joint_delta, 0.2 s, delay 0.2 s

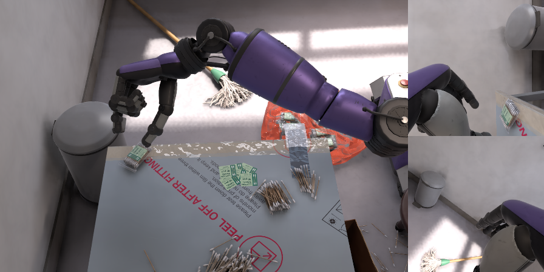R joints 126 59 -64 119 79 -98 56, 759 -380 846, 0 0 -100, 100 0 0, 168, tips 26 -19 216, 37 182 218, 7 183 219, -22 184 213, -49 181 180. L joints 106 26 -62 64 28 -66 -11, 1225 434 703, 38 64 -67, -87 50 -1, 42, tips 27 -34 218, 27 -129 220, 11 -76 130, -17 -70 116, -37 -69 104. Torso joints 36. Camera 966 1268 1665, 6 -64 -77, -100 0 -7

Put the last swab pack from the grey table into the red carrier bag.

Rt500500500i500500500m500500500r500500500l500500500 L500500500500500500500512t500508500i499492500m500500500r500501500l500500500
